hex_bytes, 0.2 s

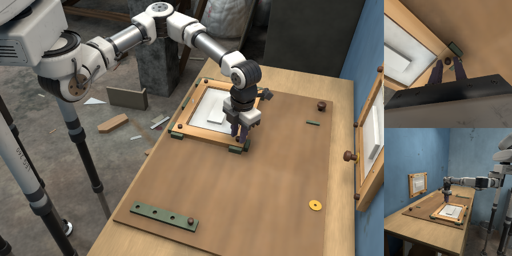R 132 698 720, -1 100 0, 60 0 -80, 26. Base. Camera 1594, -1 68 74, 100 2 0

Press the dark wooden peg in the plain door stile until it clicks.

7FC8547B37F880B800C2D800800800
